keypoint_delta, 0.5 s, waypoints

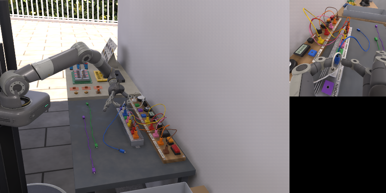R -100 758 1598, 43 56 -71, -85 0 -52, 18, tips 0 -22 158, 30 117 164, 0 20 160, -30 123 158. Base. Camera 863, 2 39 92, 100 -6 0

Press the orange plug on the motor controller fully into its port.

R500392454505496502514496504t500500500i500504496m500500500r500501499
